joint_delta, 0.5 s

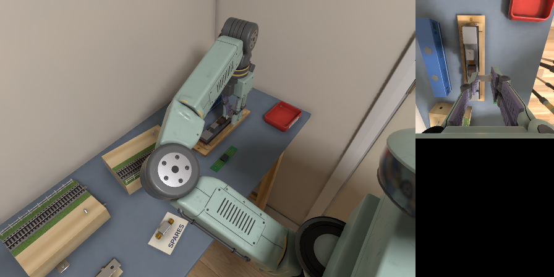R joints -23 119 71 96 59 104 9, 605 -245 88, 0 0 -100, -100 0 0, 25. Torso joints 451. Base. Camera 298 276 636, 41 -54 -74, -79 -61 1

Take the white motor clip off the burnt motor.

R483450484638515462396492 B500500500
